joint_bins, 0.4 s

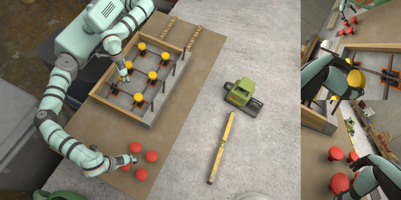R joints 103 93 -69 63 153 -87 -27, 653 -473 274, 0 0 -100, 71 71 0, 68, tips 13 -1 105, 18 80 106, 3 80 106. L joints 153 29 -80 98 128 -95 101, 441 -136 346, -14 15 -98, -85 49 20, 39, tips 13 -12 104, 18 -64 105, 3 -63 105. Torso joints 31. Base. Camera 843 -592 1217, -22 41 -88, 88 48 0

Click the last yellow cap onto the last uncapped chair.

128 128 128 128 128 128 128 217 128 128 128 128 128 128 128 128 128 131 105 123 135 115 141 152 78 128 128 128 128 128 128 128 128 128 128 128 128 128
